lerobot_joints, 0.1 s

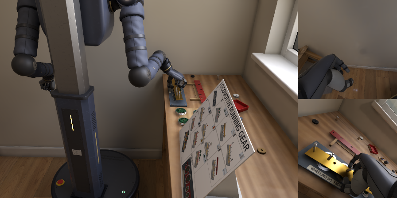R joints -33 12 15 120 -18 -80 77, 250 -438 783, -1 0 -100, 17 -99 0, 17, tips 17 26 107, 17 72 108, 7 45 62, -10 43 56, -22 42 51. L joints -46 -8 11 114 -27 -39 50, 204 317 706, 0 0 -100, -70 -72 0, 10, tips 15 -29 124, 15 -64 126, 6 -44 74, -10 -40 66, -22 -39 59. Torso joints 780. Base. Camera -1017 -492 1418, 86 14 -49, 17 -99 1
{"right_j1.pos": -32.9, "right_j2.pos": 11.7, "right_j3.pos": 14.5, "right_j4.pos": 120.2, "right_j5.pos": -18.4, "right_j6.pos": -80.5, "right_j7.pos": 77.0, "right_grip.pos": 18, "right_thumb_x.pos": 17.2, "right_thumb_y.pos": 25.9, "right_thumb_z.pos": 106.7, "right_index_x.pos": 17.2, "right_index_y.pos": 72.0, "right_index_z.pos": 108.0, "right_middle_x.pos": 6.5, "right_middle_y.pos": 44.8, "right_middle_z.pos": 62.4, "right_ring_x.pos": -10.5, "right_ring_y.pos": 43.2, "right_ring_z.pos": 55.8, "right_little_x.pos": -22.0, "right_little_y.pos": 41.6, "right_little_z.pos": 50.7, "left_j1.pos": -45.6, "left_j2.pos": -8.0, "left_j3.pos": 11.1, "left_j4.pos": 113.9, "left_j5.pos": -26.9, "left_j6.pos": -39.1, "left_j7.pos": 49.8, "left_grip.pos": 10, "left_thumb_x.pos": 14.8, "left_thumb_y.pos": -29.0, "left_thumb_z.pos": 124.1, "left_index_x.pos": 15.0, "left_index_y.pos": -64.2, "left_index_z.pos": 125.6, "left_middle_x.pos": 6.0, "left_middle_y.pos": -43.7, "left_middle_z.pos": 74.5, "left_ring_x.pos": -10.0, "left_ring_y.pos": -40.3, "left_ring_z.pos": 66.0, "left_little_x.pos": -21.6, "left_little_y.pos": -38.8, "left_little_z.pos": 59.5, "t1.pos": 779.7, "forward.pos": 0.0, "left.pos": 0.0, "turn_left.pos": 0.0}

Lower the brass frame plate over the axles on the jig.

{"right_j1.pos": -32.8, "right_j2.pos": 11.6, "right_j3.pos": 14.4, "right_j4.pos": 119.4, "right_j5.pos": -18.7, "right_j6.pos": -79.8, "right_j7.pos": 77.2, "right_grip.pos": 2, "right_thumb_x.pos": 17.6, "right_thumb_y.pos": 44.9, "right_thumb_z.pos": 97.7, "right_index_x.pos": 20.5, "right_index_y.pos": 52.0, "right_index_z.pos": 97.9, "right_middle_x.pos": 6.5, "right_middle_y.pos": 44.8, "right_middle_z.pos": 62.3, "right_ring_x.pos": -10.2, "right_ring_y.pos": 43.0, "right_ring_z.pos": 56.0, "right_little_x.pos": -21.5, "right_little_y.pos": 41.6, "right_little_z.pos": 50.6, "left_j1.pos": -45.6, "left_j2.pos": -8.0, "left_j3.pos": 11.1, "left_j4.pos": 113.9, "left_j5.pos": -26.9, "left_j6.pos": -39.1, "left_j7.pos": 49.8, "left_grip.pos": 10, "left_thumb_x.pos": 14.8, "left_thumb_y.pos": -28.5, "left_thumb_z.pos": 124.2, "left_index_x.pos": 15.2, "left_index_y.pos": -63.9, "left_index_z.pos": 124.7, "left_middle_x.pos": 5.9, "left_middle_y.pos": -43.7, "left_middle_z.pos": 73.7, "left_ring_x.pos": -10.0, "left_ring_y.pos": -40.3, "left_ring_z.pos": 66.1, "left_little_x.pos": -21.3, "left_little_y.pos": -39.1, "left_little_z.pos": 59.0, "t1.pos": 779.8, "forward.pos": 0.0, "left.pos": 0.0, "turn_left.pos": 0.0}
